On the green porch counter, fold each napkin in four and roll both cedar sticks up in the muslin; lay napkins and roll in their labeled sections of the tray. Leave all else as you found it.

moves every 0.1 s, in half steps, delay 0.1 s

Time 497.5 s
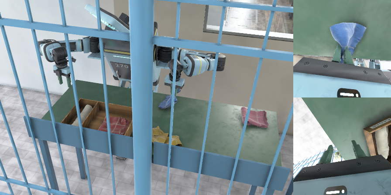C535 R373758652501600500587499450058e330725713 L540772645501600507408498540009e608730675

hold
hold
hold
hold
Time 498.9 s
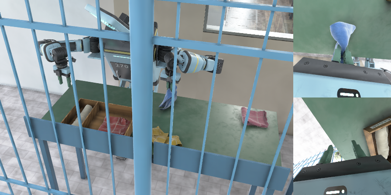C535 R373758652501600500587499450058e330725713 L533759638500600504407499538009e601727662

L468470477498498500500
L466474475
L463476473496498501500
L461476474496498501500
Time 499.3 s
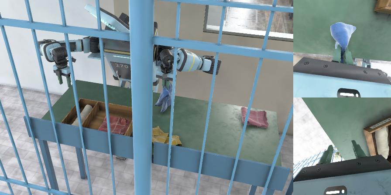C535 R373758652501600500587499450058e330725713 L526752633501600503407499537009e594724654

L455476473496498501500e464480465
L451476471498498500500e461466468
L449476470496498501500e457466468
L446478468496498503500e455462473
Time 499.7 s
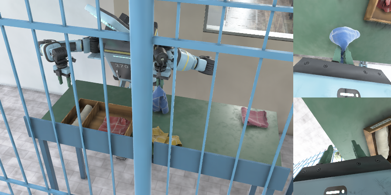C535 R373758652501600500587499450058e330725713 L517747627500600501406500535009e586719646

L442480467496498503500e451466471
L440480467496496501500e444474468
L436484467e443474471
L436488467496498503500e444466478
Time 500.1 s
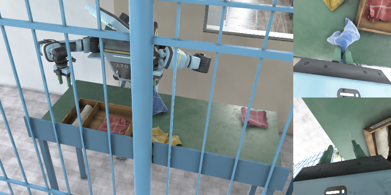C535 R373758652501600500587499450058e330725713 L505742620500600498406500533009e575712639

L436490467496498503500e444470480
L437494469496498501500
L437498469498498500500
L435500470498498502500
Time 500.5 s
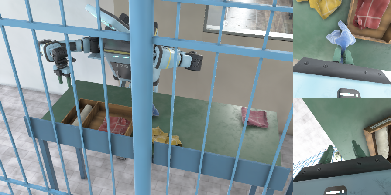C535 R373758652501600500587499450058e330725713 L491740613499600496405501531009e562707634

L435500470498498502500
L435502470498498500500
L437502471500498500500
L437502471500496500500e434490492
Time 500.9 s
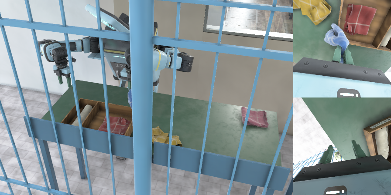C535 R373758652501600500587499450058e330725713 L477740606499600495405500530009e548706630

L437504473
L438502477
L440504479498498500500
L442504481
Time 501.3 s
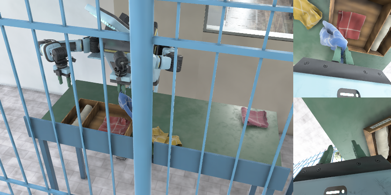C535 R373758652501600500587499450058e330725713 L463741600499600496404500528009e534705628

L445504484500498502500
L446504488
L444508489502498502500
L440512491
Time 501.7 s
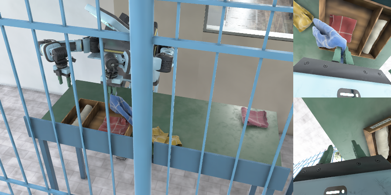C535 R373758652501600500587499450058e330725713 L451741596499600496404500527009e520705628

L442518493502500502500
L447522496
L455524497502500502500
L463524498502500502500
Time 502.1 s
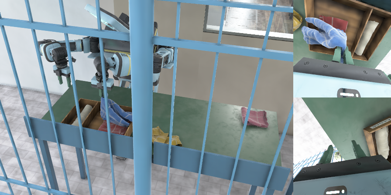C535 R373758652501600500587499450058e330725713 L439745595498600498403498526009e506708631

L478528499502500502500e481510505
L488532500502500502500
L496538501
L498542502502500500500
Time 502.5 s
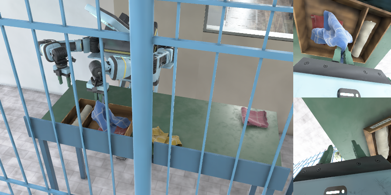C535 R373758652501600500587499450058e330725713 L433751594497600500403497526009e501711632

L500528500502500500500
L500510500
hold
hold
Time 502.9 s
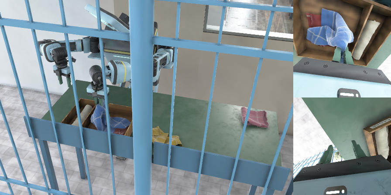C535 R373758652501600500587499450058e330725713 L433757594497600501404497526009e501714631

hold
hold
hold
L506484497
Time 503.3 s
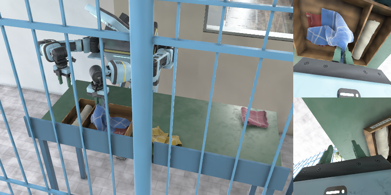C535 R373758652501600500587499450058e330725713 L433757595497600501403497526009e501714631

L512470496498500500500
L515464496496500501500
L516464498496500501500
L518464497496500501500
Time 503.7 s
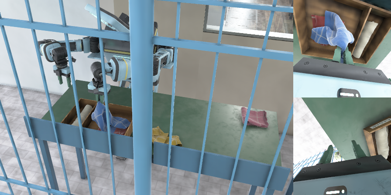C535 R373758652501600500587499450058e330725713 L435751594496600499404497526009e503712631

L520464497496500501500
L522462497494500501500e524472500
L523458494494500501500
L526458496492500501500
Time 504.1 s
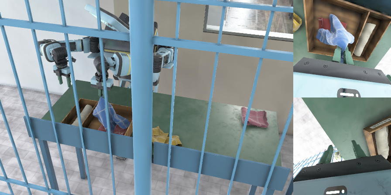C535 R373758652501600500587499450058e330725713 L440743593496600495403497526009e508707631

L530458495492500501500
L532454495492500499500
L534454497492500499500
L536456498492500499500
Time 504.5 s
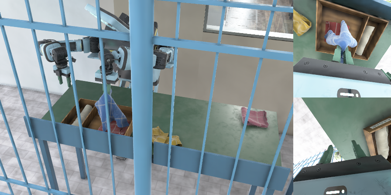C535 R373758652501600500587499450058e330725713 L446733592495599489404498526009e514702631

L540460498490500500500
L543464501490500500500
L544466507492500501500e554480506
L547468513492500503500e560478507
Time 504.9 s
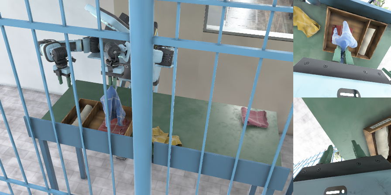C535 R373758652501600500587499450058e330725713 L455725593495598482404500526009e523697631

L552470520490500504500
L553472526492500501500
L551476530492500501500
L547480531492500501500
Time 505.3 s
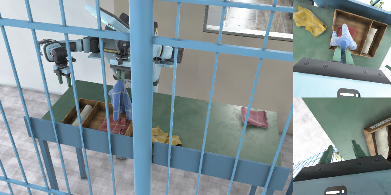C535 R373758652501600500587499450058e330725713 L466719597493597476404500526009e536694633

L548488533492500503500
L544494534494500503500
L539496532496500501500
L538498533498500500500
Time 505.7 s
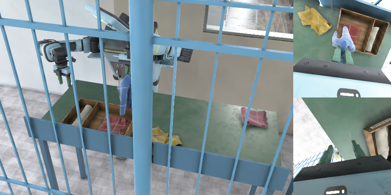C535 R373758652501600500587499450058e330725713 L476716605491595470404500526009e549693635

L536500533498500500500e543498516
L534500533496500501500
L532500534
L529502532498500500500
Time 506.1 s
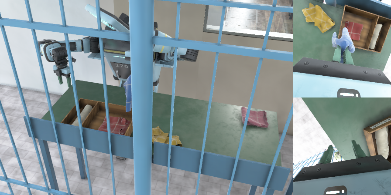C535 R373758652501600500587499450058e330725713 L483716612491594467404500526009e558693638

L527502530498500500500
L527502532498500500500
L525502532498500500500
L523504533498500500500
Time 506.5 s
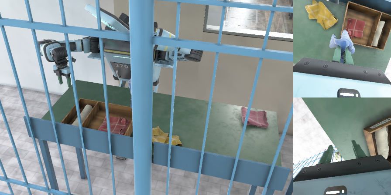C535 R373758652501600500587499450058e330725713 L489717619491593466404500526009e565694641

L521504529498500500500
L513502518
hold
hold
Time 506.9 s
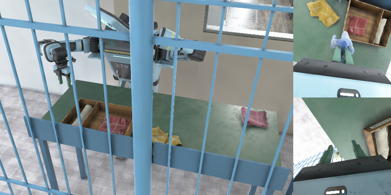C535 R373758652501600500587499450058e330725713 L493717624490593464404500526009e569695643

hold
hold
hold
hold
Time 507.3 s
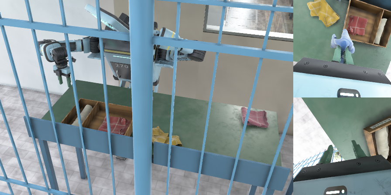C535 R373758652501600500587499450058e330725713 L493717624491593465404500526009e569695643

hold
hold
hold
hold
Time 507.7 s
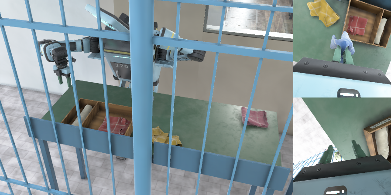C535 R373758652501600500587499450058e330725713 L493717624491593465404500526009e569695643

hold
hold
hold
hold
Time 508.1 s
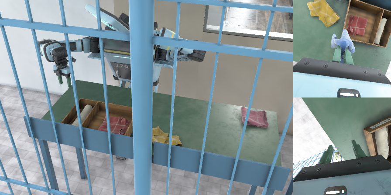C535 R373758652501600500587499450058e330725713 L493717624491593465404500526009e569695643

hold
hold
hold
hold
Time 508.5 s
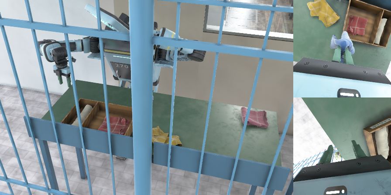C535 R373758652501600500587499450058e330725713 L493717624491593465404500526009e569695643

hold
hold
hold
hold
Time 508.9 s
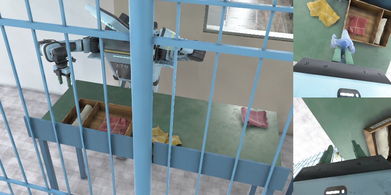C535 R373758652501600500587499450058e330725713 L493717624491593465404500526009e569695643

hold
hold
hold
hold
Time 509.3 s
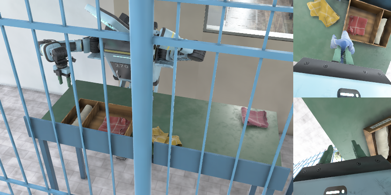C535 R373758652501600500587499450058e330725713 L493717624491593465404500526009e569695643

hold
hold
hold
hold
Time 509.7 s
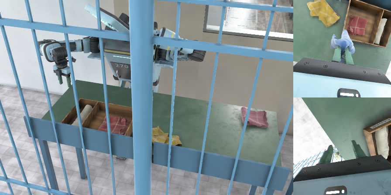C535 R373758652501600500587499450058e330725713 L493717624491593465404500526009e569695643

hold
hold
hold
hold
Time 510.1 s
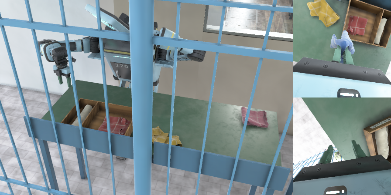C535 R373758652501600500587499450058e330725713 L493717624491593465404500526009e569695643

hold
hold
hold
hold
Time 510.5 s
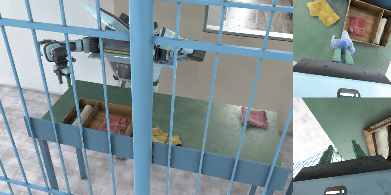C535 R373758652501600500587499450058e330725713 L493717624491593465404500526009e569695643

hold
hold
L517492503
L535484507502500500500
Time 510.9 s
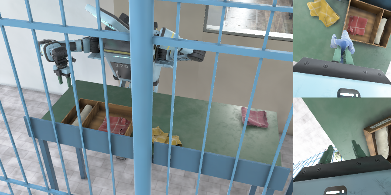C535 R373758652501600500587499450058e330725713 L493717624491593465404500526009e569695643

L544482507504500499500e532500521
L543486505506500499500
L543492501506500497500
L542496499506500497500
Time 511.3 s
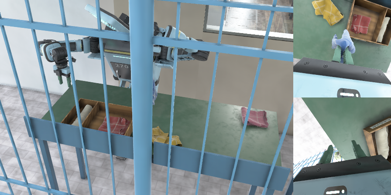C535 R373758652501600500587499450058e330725713 L502714625491594468404500526009e575696646

L542502499506500499500
L544510497506498499500
L546520495506500497500
L548526495506500497500
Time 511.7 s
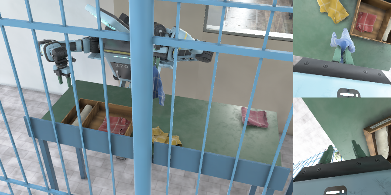C535 R373758652501600500587499450058e330725713 L511715625492596471403500526009e582699649

L548532495506500497500
L547536493508500497500
L547536491508500499500
L547536489506500501500
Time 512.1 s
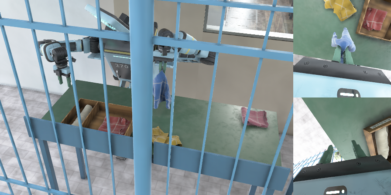C535 R373758652501600500587499450058e330725713 L522722624493597477404500526009e589706653

L547538489507500503500e537532531
L547542489507500505500e538534535
L547544489507500507500e532534534
L545546487509500507500e530532534
